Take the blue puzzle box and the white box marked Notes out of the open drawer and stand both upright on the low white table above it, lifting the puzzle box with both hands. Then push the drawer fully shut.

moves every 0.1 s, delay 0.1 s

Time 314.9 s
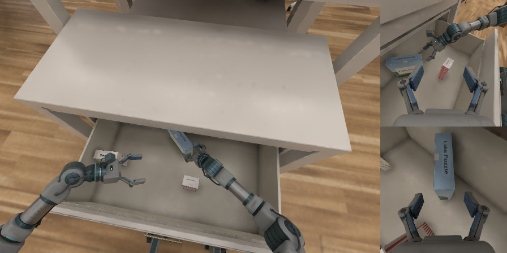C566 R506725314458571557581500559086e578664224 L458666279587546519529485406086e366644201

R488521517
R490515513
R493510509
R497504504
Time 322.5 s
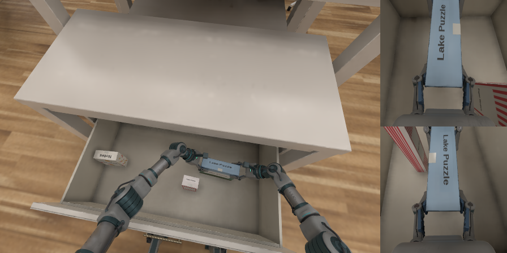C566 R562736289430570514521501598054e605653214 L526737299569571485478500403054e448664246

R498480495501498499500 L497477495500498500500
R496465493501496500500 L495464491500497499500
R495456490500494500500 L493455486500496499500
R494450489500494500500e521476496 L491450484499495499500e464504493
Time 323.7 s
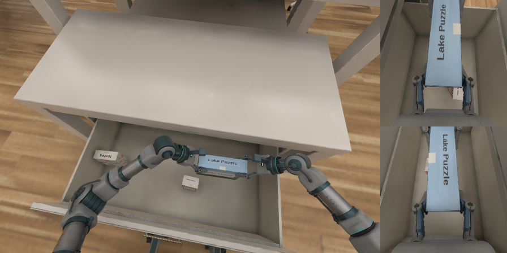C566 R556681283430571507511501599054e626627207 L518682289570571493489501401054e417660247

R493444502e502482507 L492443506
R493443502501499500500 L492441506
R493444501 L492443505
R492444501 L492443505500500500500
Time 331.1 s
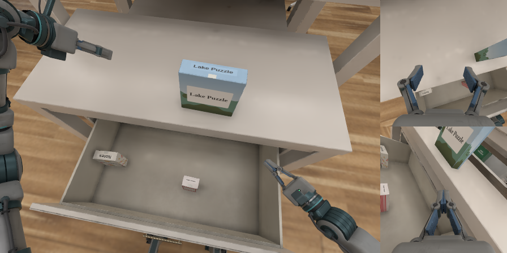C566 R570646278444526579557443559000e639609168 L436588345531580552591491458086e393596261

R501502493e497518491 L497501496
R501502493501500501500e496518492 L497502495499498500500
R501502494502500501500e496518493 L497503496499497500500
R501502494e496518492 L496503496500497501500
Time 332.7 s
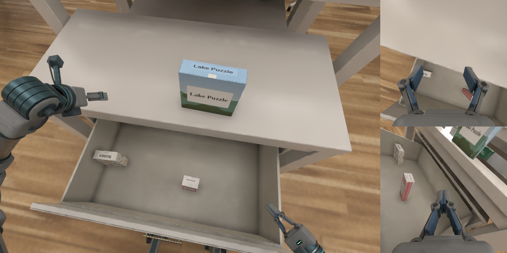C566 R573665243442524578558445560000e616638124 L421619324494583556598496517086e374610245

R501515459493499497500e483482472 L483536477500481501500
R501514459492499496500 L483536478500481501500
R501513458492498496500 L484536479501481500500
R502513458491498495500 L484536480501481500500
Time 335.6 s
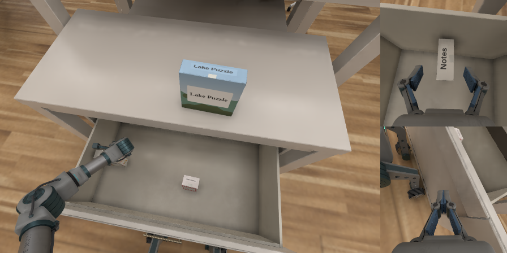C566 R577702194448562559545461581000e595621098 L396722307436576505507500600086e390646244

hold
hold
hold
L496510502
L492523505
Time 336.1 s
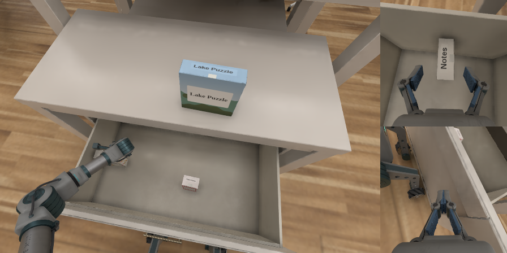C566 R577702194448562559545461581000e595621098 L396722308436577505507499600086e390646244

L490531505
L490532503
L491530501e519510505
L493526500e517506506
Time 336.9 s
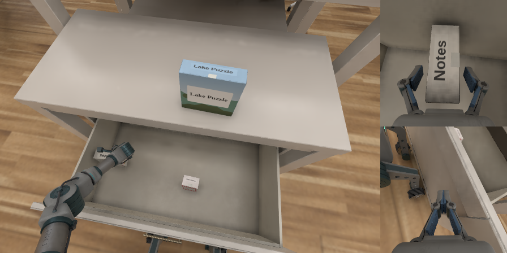C566 R577702194448562559544461581000e595621097 L390744309436576504507500600086e402653247

hold
L500498499500500500461
hold
hold
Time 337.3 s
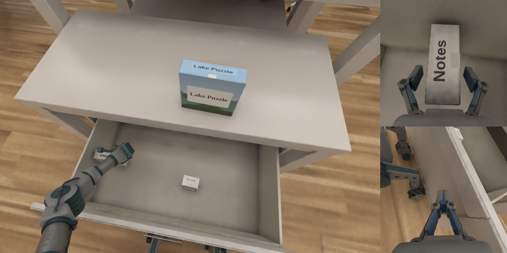C566 R577702194448562559545461581000e595621098 L390744309436576505507500600083e403654247

hold
hold
L500498499500500500496
hold
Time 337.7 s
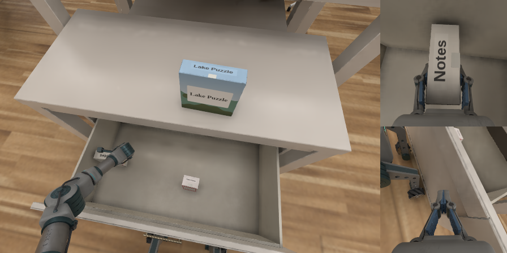C566 R577702194448562559545461581000e595621098 L390744309436576505507500600049e403654247

hold
L501489500500501500500
L502479500
L504466500500503500500
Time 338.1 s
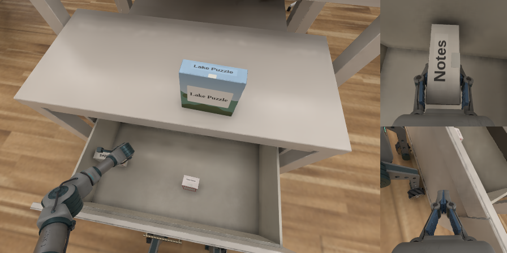C566 R577701194448562559545461581000e595621097 L390742309436577505508500600049e401653246

L506458499500504500500
L507451499500506500500
L508447498499507501500
L507445498500508501500
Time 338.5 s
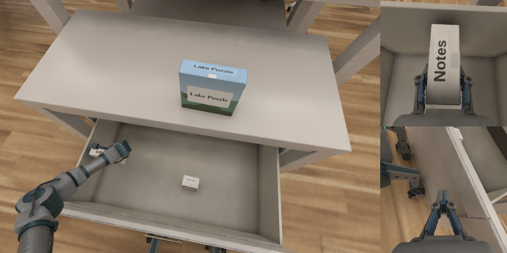C566 R577701194448562559545461581000e595621097 L393724309437577510516500599049e390645244

L505445498500508500500
L503445497500509500500
L502445496500509501500e480473495
L500445495500509501500
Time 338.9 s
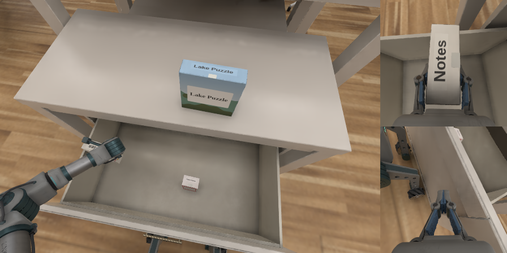C566 R577701194448562559545461581000e595621097 L396702308439577519529499596049e379635241

L498444494500509501500
L495445493500509500500
L494445493500509500500
L492445493500509501500
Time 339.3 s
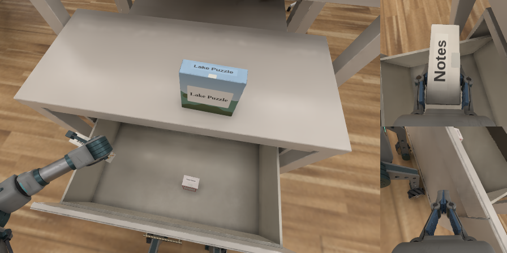C566 R577701194448562559545461581000e595621097 L394679305442577527542499591049e370623236

L491445493500508501500
L490445494500508500500
L490445495500508500500
L490445497501508501500
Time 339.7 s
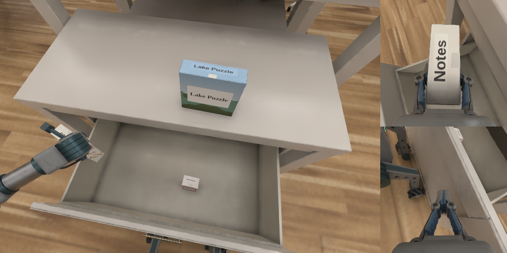C566 R577701194448562559545461581000e595621097 L391657302446577534553500584049e363613228

L489445500501508501500
L489445503500508500500
L490445506500507500500
L493446511501506501500e502490506
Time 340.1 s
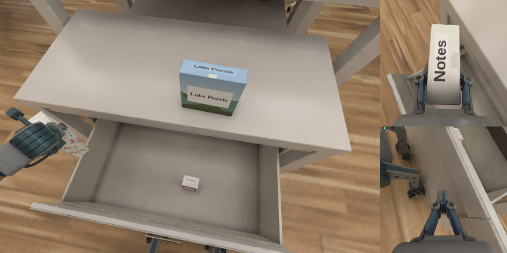C566 R577701194448562559545461581000e595621097 L386634302451578540563500577049e360605222

L497448516501505501500
L503452522501503501500
L510458528501500501500
L518467535502496501500
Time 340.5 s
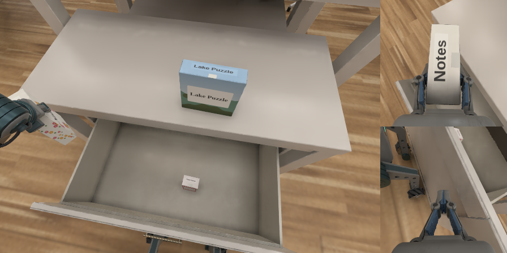C566 R578701194448562559545461581000e595621097 L385614310453577543568500574049e362602228

L526476538502493501500e534489547
L531486539501491501500e537479543
L533491540502490501500e540475539
L533496540502489501500e543476535
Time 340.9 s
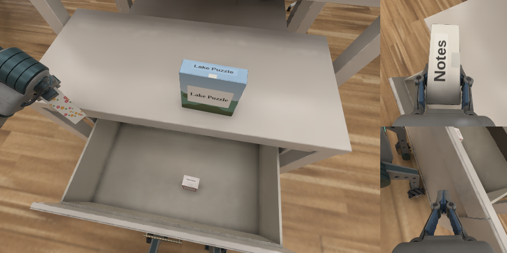C566 R577701194448562559545461581000e595621097 L396606327449578537559501581049e376597248

L532500539502489501500e547476533
L530503538502490501500e551485532
L527505536502492501500e551494527
L521507532502494501500
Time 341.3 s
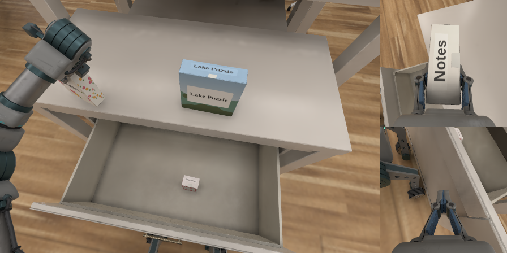C566 R577701193448562559545461581000e595621097 L409607344443577528546501589049e395587262

L515507527502496501500
L509507522
L505506516
L502506508
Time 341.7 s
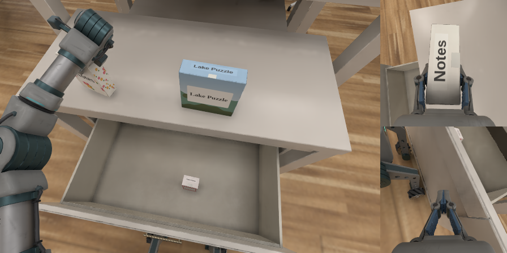C566 R577702194448562559545461581000e595621097 L414611356442577526541501591049e413587270

L500507502
L499506499
L499505498
L500504498
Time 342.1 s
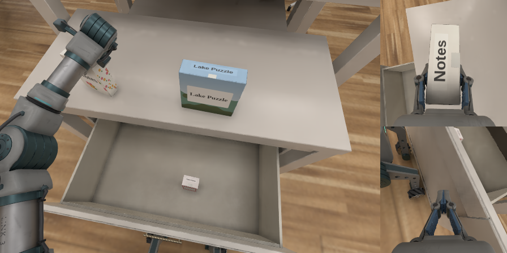C566 R577702194448562559545461581000e595621097 L414615358441577527541500591049e415589271

L500503498
L500502499
hold
hold
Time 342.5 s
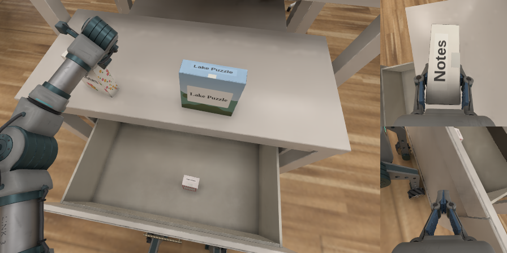C566 R577702194448562559545461581000e595621098 L414616358441576527541500591049e414590271

R500498500 L500498499500500500500
hold
hold
hold
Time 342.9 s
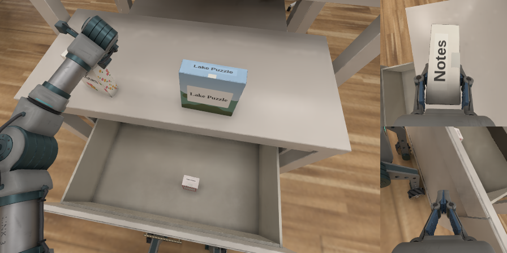C566 R577702194448562559545461581000e595621097 L414616358441576527541500591049e414589271

L500497498
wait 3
L499498499500500500540
L499498499500500500540
L500499498500500500540
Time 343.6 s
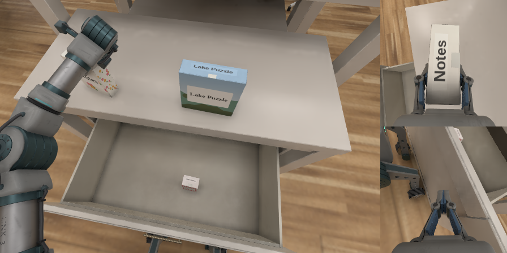C566 R577701194448562559545461581000e595621097 L414616358441576527541500591052e414589271

L500499498500500500531
hold
hold
L500497499501500500500
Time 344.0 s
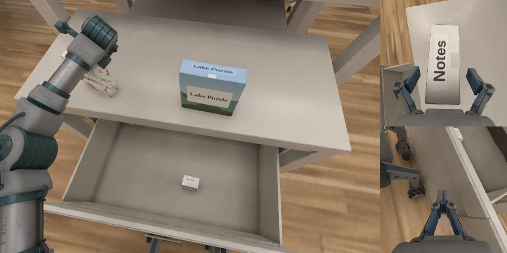C566 R577702194448562559545461581000e595621097 L414616358441576527541500591096e414589271

L503489498504500499500
L506479496508500498500
L507467493512500497500
R500498501 L506462488514502496500
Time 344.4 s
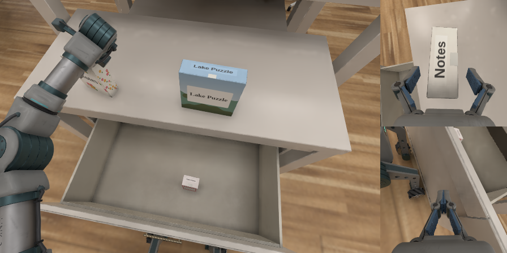C566 R577701194448562559545461581000e595621097 L416611357442575531541494591096e412588270

R502496507 L501469476513506494500
R503495512 L494480465511509493500
R502496513 L489488458510510491500
R502497512 L487492455508511491500
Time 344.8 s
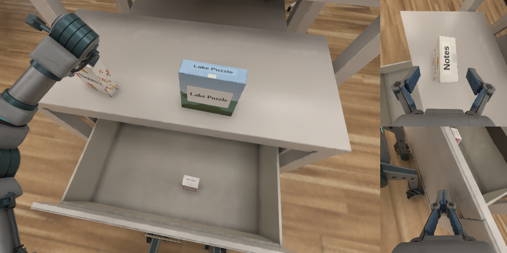C566 R578701197448562559545461581000e597622099 L417599348451571550547473584096e395587262

R502498511501501500500 L486494454507512491500
R502499512 L487494454507512491500
R502499514 L487493454508512491500
R503498520501502500500 L488493455507512491500
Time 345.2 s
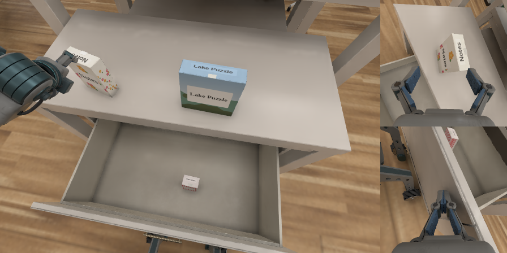C566 R579701202448562559545461580000e601623102 L412596328470568567556456570096e373592244

R504498526 L489495459506511491500
R506498532502502501500 L490495464506509492500
R507498540503503501500 L492496472504508494500
R508498545503504501500 L495496479503506496500
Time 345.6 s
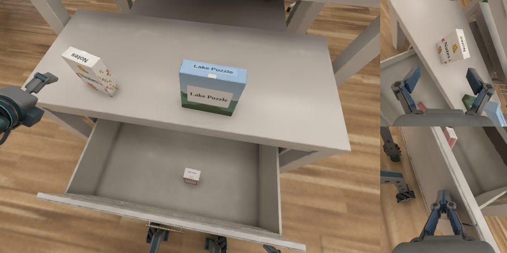C566 R580701212449561561547461579000e608627110 L407593311488561578560441555096e359596222

R509498548502504501500e530512540 L498497489
R509498549502503501500e529511544 L499499497
R509498549503503501500e524511543
R509497548503504501500e518513541
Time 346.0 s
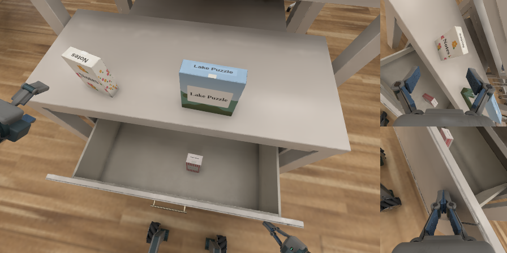C566 R583701232451559565552460576000e620633126 L406592305494559581561438550096e356597214

R509497546502504501500
R509497546502504501500
R509497547503504501500
R509498547503504501500
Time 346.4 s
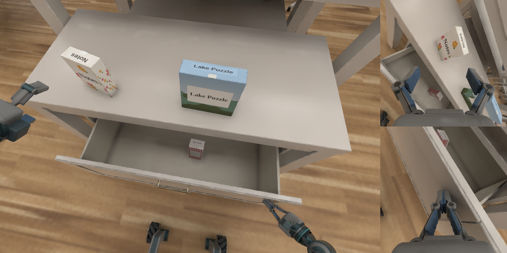C566 R587701252453556569556459572000e626639142 L406592305494559580561438550096e356596213

R508498547502504501500
R508498546502504501500
R508498546502504501500
R508498545502504501500
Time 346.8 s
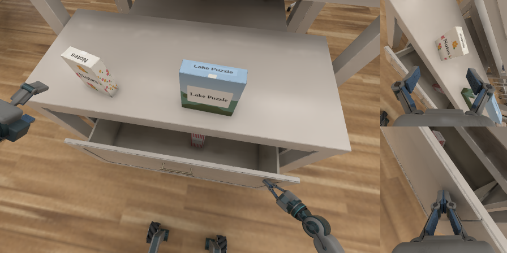C566 R590701273456553573561458567000e624649157 L406592305494559580560438550096e356596213

R508498542502504501500
R507498538502503501500
R506498532502503500500
R505498527502503500500
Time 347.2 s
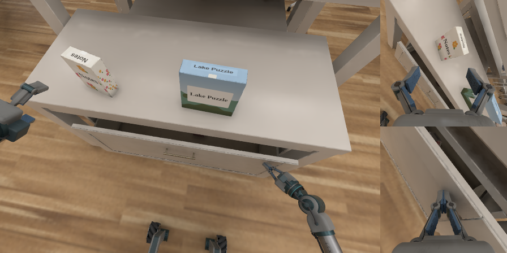C566 R593701291459551575564458564000e619657171 L406592305494559580560438550096e356596213

R504499521
R503499517501502501500
R502499511
R502498507501501500500
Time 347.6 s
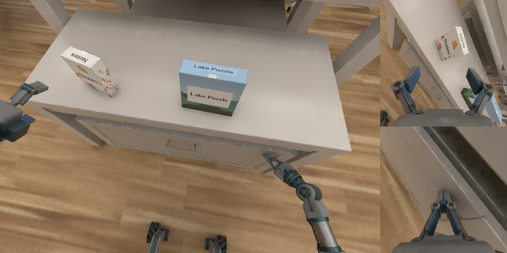C566 R594701301461550577566457561000e615660180 L406592305494559580560438550096e356596213

hold
hold
hold
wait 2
L500499498
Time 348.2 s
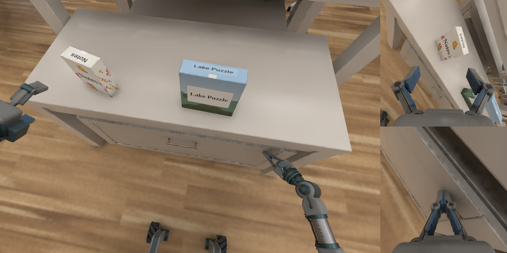C566 R594701303461549578566456561000e615660181 L406592305494559580560438550096e356596213

hold
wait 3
R501498501
R501498502
hold
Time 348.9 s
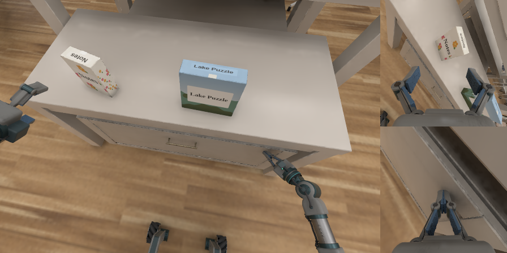C566 R595701303461549578566456561000e615660181 L406593305494559580560438550096e356596212

R501498502
hold
R501499502
hold
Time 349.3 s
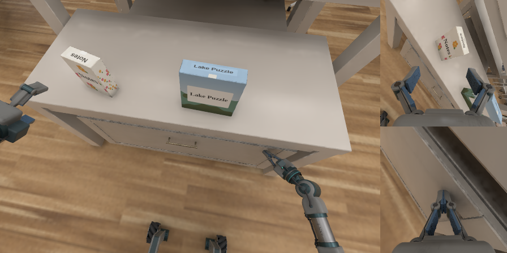C566 R595701304461549578566456561000e614660182 L406593305494559580560438550096e356596212

R501498502
hold
R501498502
hold
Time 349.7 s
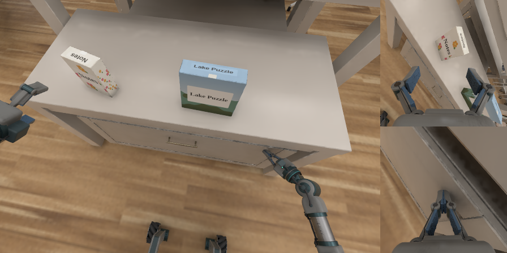C566 R595701304461549578566456561000e614661183 L406593305494559580560438550096e356596212

R501498502
R501498503
R500499499500500500500
hold
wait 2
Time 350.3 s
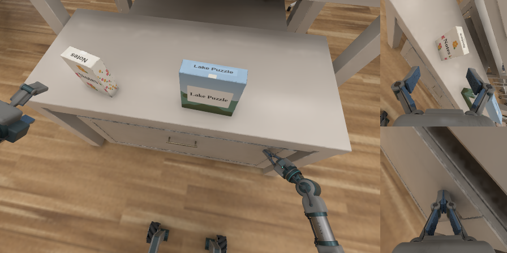C566 R595701304461549578566456561000e614660183 L406593305494559580560438550096e356596213

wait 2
R500498497
R497496485500501500500
R495494471500501500540
R493489458501500500540
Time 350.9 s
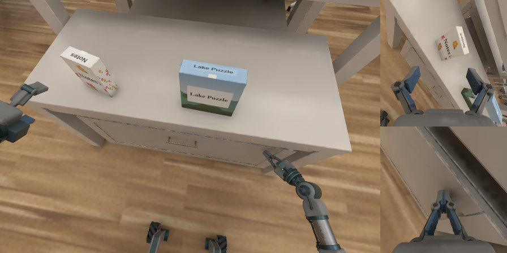C566 R594700300462550578567456560000e615660180 L406593305494559580560438550096e356596212

R492484451501499501540
R491481452500499501540
R492481458500500500540
R493484466500500500540
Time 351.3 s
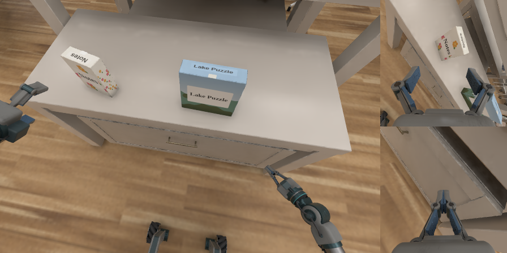C566 R591694281462549578567456560000e623651163 L406592305495559580561438550096e356596213

R494487475500499501540
R496492486500499501540
R498497495500499500540
R500499498500500500538
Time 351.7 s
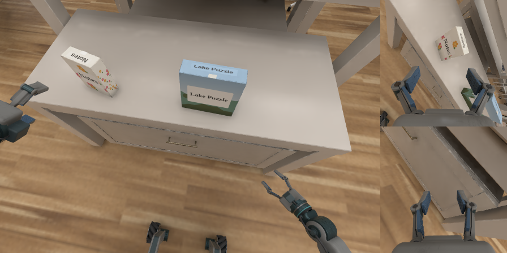C566 R590690273462549578567456560063e627643154 L406593305494559580561438550096e356596213

hold
hold
hold
hold
